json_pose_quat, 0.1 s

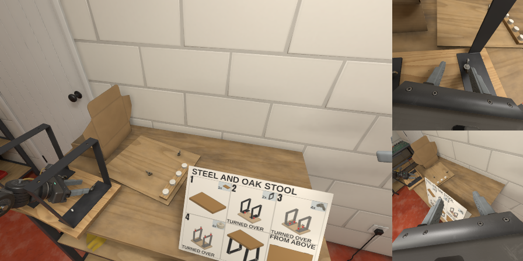R 482 -319 471, 58 58 -57, 71 -70 0, 70. L 539 577 55, 67 -41 -62, -52 -85 0, 56. Base. Camera 136 15 727, 78 14 -60, 18 -98 0
{"right": {"position": [0.482, -0.319, 0.471], "rotation": [0.177, -0.818, -0.341, -0.427], "gripper": 0.070}, "left": {"position": [0.539, 0.577, 0.055], "rotation": [0.119, 0.866, -0.241, 0.422], "gripper": 0.056}, "base": [0.000, 0.000, 0.000]}

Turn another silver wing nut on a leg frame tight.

{"right": {"position": [0.482, -0.318, 0.471]}, "left": {"position": [0.533, 0.565, 0.055], "rotation": [0.118, 0.867, -0.245, 0.418], "gripper": 0.050}}
